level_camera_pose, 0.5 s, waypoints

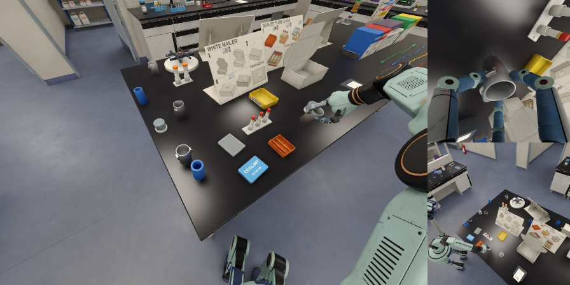R 459 433 490, -20 86 47, -40 -51 76, 49, tips 0 -33 145, 27 14 145, -31 17 147. Base. Head 23 53. Camera 549, 0 80 60, 100 0 0
R615608373480586547460449576049t500500500i500500500m500500500 B500500500 E500500

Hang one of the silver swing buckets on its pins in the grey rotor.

R597582360509586550457458580034t500518494i474492489m529484486
